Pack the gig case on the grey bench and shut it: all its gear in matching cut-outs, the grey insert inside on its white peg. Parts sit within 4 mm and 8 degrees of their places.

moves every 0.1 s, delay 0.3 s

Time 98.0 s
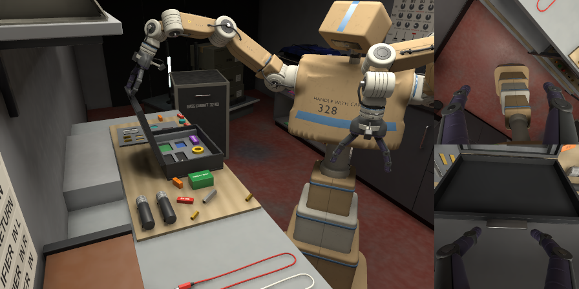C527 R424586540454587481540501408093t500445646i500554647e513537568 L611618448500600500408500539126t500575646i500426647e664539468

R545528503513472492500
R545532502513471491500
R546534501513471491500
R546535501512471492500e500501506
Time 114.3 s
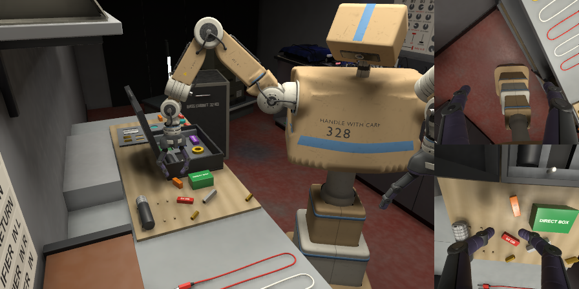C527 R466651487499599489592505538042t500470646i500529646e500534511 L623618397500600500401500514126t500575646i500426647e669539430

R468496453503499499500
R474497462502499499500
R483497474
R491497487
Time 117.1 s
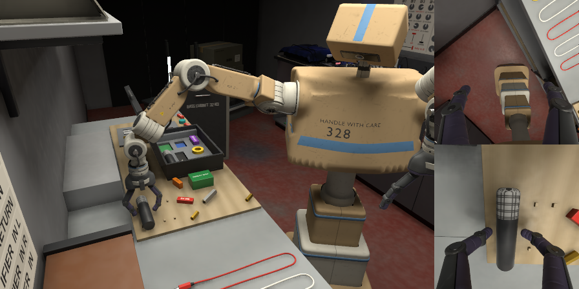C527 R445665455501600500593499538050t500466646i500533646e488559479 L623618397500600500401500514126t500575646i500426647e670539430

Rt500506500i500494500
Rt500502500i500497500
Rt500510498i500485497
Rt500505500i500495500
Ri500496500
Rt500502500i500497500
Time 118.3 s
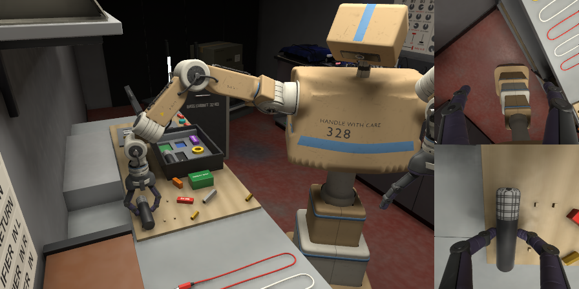C527 R445665455501600500593499538032t500475646i500524646e488559480 L623618397500600500401500514126t500575646i500426647e669539430

R511476512501501499500t500520493i500471488
R510483512t500519493
R507489509
R504495505
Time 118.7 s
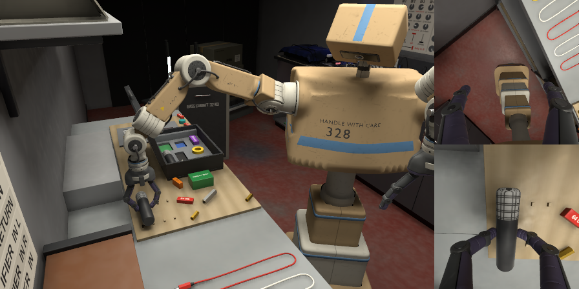C527 R446660456500600500593500538031t500476645i500524646e489554481 L623618397500600500401500514126t500575646i500426647e670539430

Ri500472489
hold
Rt500518494
R503496502
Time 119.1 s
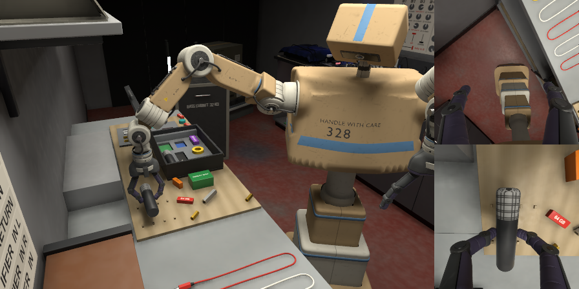C527 R449656459501600501593498537031t500476645i500524646e491550484 L623618397500600500401500514126t500575646i500426647e669539430

R507493507501500499500
R512489514501501498500
R521484525500501497500i500474490
R528479534500502496500e511475522
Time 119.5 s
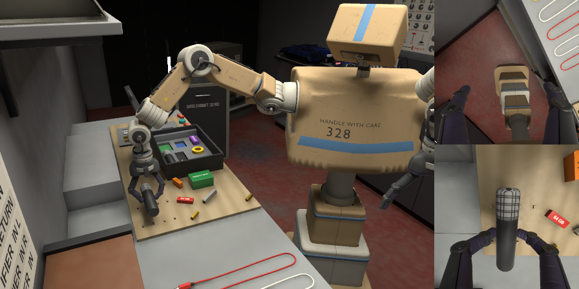C527 R450655460502600501593498537031t500475646i500523646e491549484 L623618397500600500401500514126t500575646i500426647e670539430

R533477542501502495500e515472524
R533476547502502494500e516474524
R531478550504501492500e516479522
R527481552505500491500t500517494i500475490e514485516
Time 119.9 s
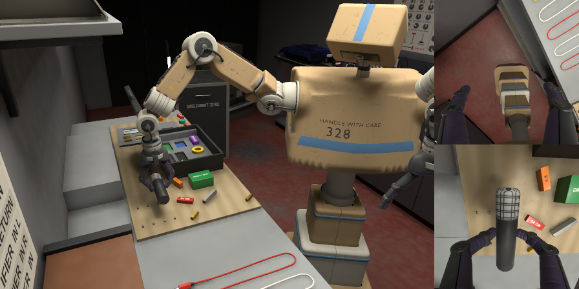C527 R460648472507600502594493535031t500475646i500523646e496538494 L623618397500600500401500514126t500575646i500426647e670539430

R523486556504500490500e509491516
R517490558502500490500e503496516
R510495561499499492500e499501518
R504497562497498495500
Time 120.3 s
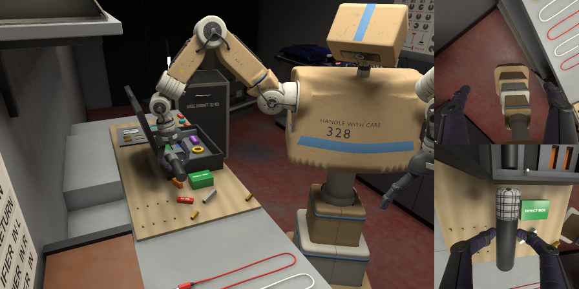C527 R470642491517598506593483533032t500475646i500524646e501532501 L623618397500600500401500514126t500575646i500426647e669539430

R498499562496497500500
R494500561496497506500
R493499555496498512500
R495499547497500516500
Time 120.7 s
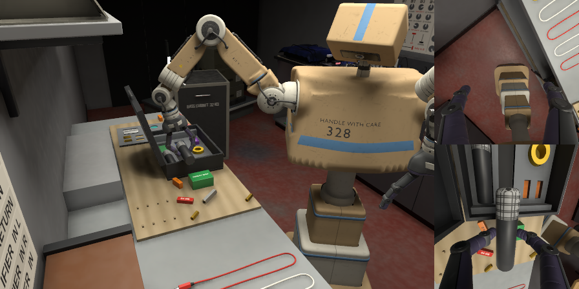C527 R474640516526597503590475536032t500475646i500524646e502531510 L623618397500600500401500514126t500575646i500426647e669539430

R498505536498501517500
R500514523500501515500e505503515
R500523512501500511500e492510505
R499528504501500506500e484516503
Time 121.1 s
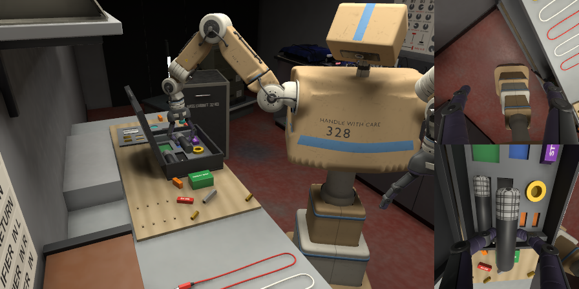C527 R471642539506600497592496538032t500475646i500524646e508531526 L624618397500600500401500514126t500575646i500426647e669539430

R500524501
R501516501
R502507501
R502501501
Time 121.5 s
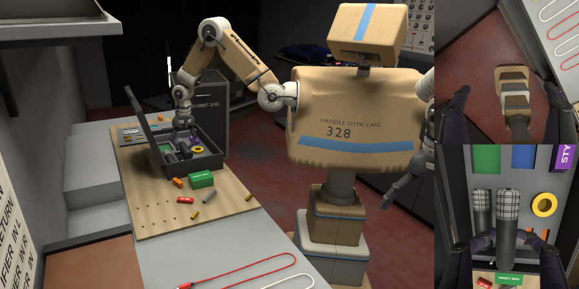C527 R470654542495600498592505538032t500475646i500524646e504536528 L623618397500600500401500514126t500575646i500426647e669539430

hold
hold
hold
hold
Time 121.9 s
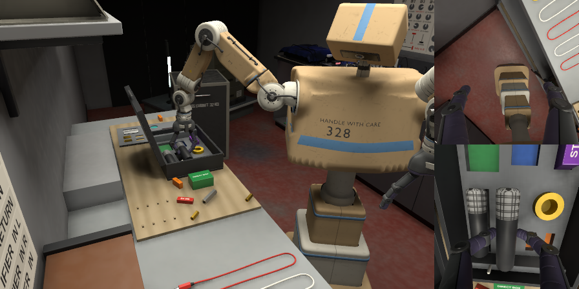C527 R470656542495600498592505538032t500475646i500524646e502537529 L623618397500600500401500514126t500575646i500426647e669539430

R501502500
R501506500
R501507500
R501506501
R501506501
R501505501
